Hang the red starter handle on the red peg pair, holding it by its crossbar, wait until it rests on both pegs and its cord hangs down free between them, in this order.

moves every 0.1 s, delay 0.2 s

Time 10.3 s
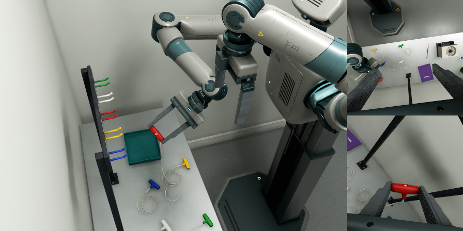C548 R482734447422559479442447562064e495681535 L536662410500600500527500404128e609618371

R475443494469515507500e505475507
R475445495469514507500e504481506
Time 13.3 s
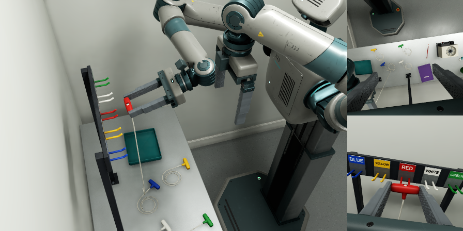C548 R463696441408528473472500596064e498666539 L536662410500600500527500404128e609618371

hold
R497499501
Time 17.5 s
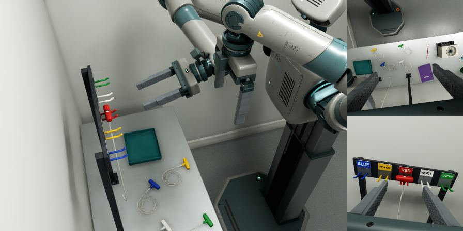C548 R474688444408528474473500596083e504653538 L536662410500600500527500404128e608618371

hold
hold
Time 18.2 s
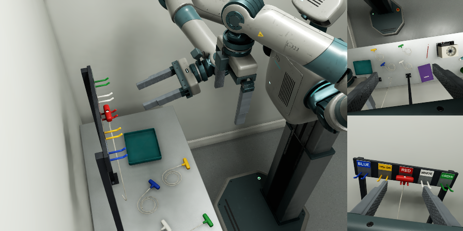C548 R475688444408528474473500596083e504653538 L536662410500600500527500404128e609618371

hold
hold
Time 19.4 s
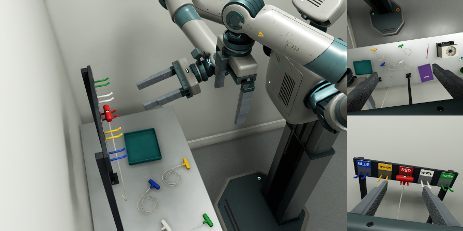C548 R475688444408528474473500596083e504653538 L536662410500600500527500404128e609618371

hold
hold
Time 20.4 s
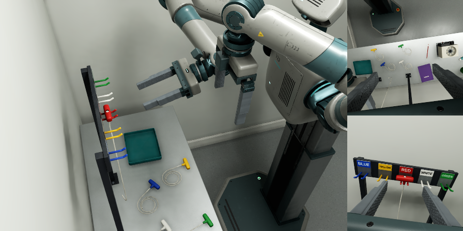C548 R475688444408528474473500596083e504653538 L536662410500600500527500404128e609618371

hold
hold
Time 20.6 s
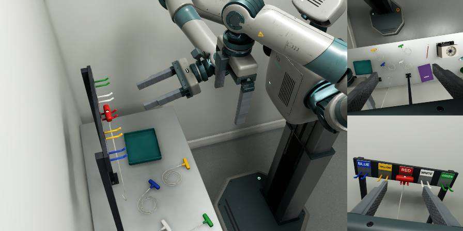C548 R475688444408528474473500596083e504653538 L536662410500600500527500404128e609618371

hold
hold
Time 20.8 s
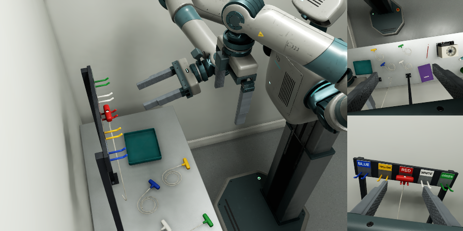C548 R475688444408528474473500596083e504653538 L536662410500600500527500404128e609618371

hold
hold
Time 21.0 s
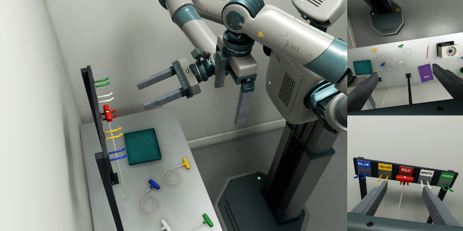C548 R475688444408528474473500596083e504653538 L536662410500600500527500404128e609618371

hold
hold
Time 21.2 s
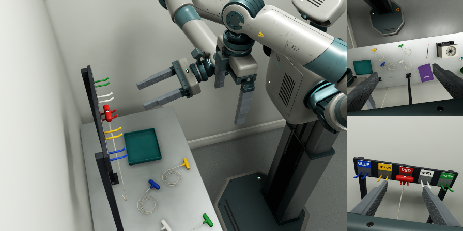C548 R475688444408528474473500596083e504653538 L536662410500600500527500404128e609618371

hold
hold
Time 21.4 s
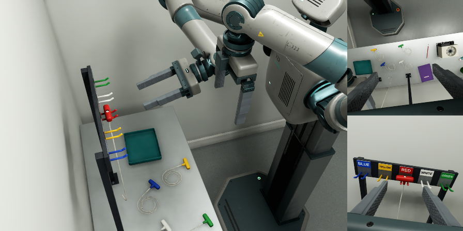C548 R475688444408528474473500596083e504653538 L536662410500600500527500404128e609618371

done
